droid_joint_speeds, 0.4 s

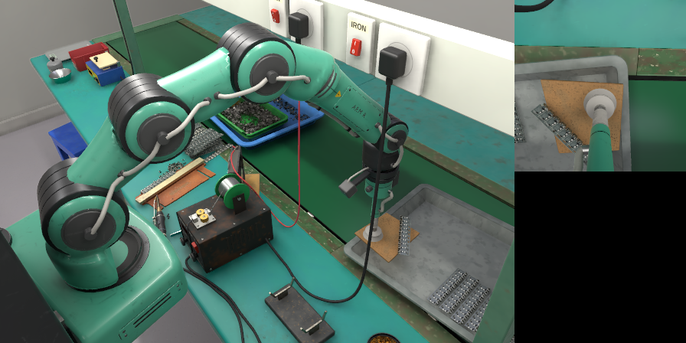R joints 22 51 14 71 0 44 -14, 542 -194 68, 0 0 -100, 14 99 0, 0. Torso joints 728. Camera -89 -502 801, 55 57 -62, 67 -74 -9

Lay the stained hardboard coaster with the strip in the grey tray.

[0.02, 0.76, -0.34, -0.90, 0.00, 0.44, -0.22, 1.00, 0.000]
